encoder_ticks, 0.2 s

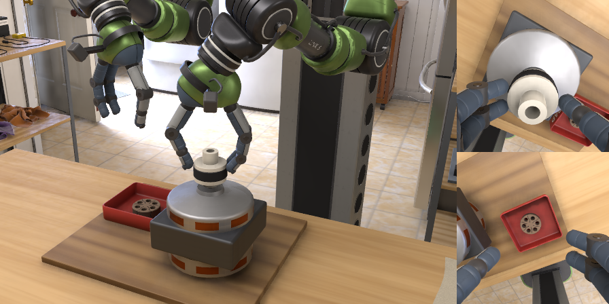R joints -8 28 89 38 -100 122, 623 -75 218, 0 0 -100, -18 -98 0, 65, tips 0 -42 145, 12 41 146, -12 40 146. L joints -5 26 88 31 -88 132, 644 115 185, 0 1 -100, 51 -86 -1, 49, tips 0 35 146, 12 -32 146, -12 -32 147. Torso joints 747. Base. Camera 1234 519 504, -78 -49 -39, -54 84 1
1954,2371,3065,2483,911,3431,65,0,-42,145,12,41,146,-12,40,146,1990,2342,3047,2402,1045,3545,49,0,35,146,12,-32,146,-12,-32,147,747,0,0,2048

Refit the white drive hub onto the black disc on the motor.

1954,2371,3066,2483,910,3431,66,0,-42,145,12,41,146,-12,41,146,1991,2342,3048,2402,1045,3544,55,0,36,146,12,-35,146,-12,-36,147,747,0,0,2048
